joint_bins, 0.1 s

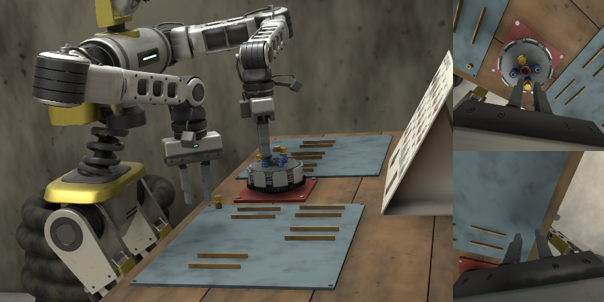R joints 105 70 -120 140 -98 76 -51, 284 -241 62, 0 0 -100, -86 -51 0, 28. L joints 96 13 -99 103 -86 82 -70, 366 -13 99, 0 0 -100, 36 -93 0, 21. Torso joints 391. Base. Camera 801 -1585 471, -31 93 -22, 95 29 -10

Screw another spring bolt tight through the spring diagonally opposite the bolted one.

128 128 128 128 128 128 128 64 128 128 127 128 129 127 173 49 128 128 128 128
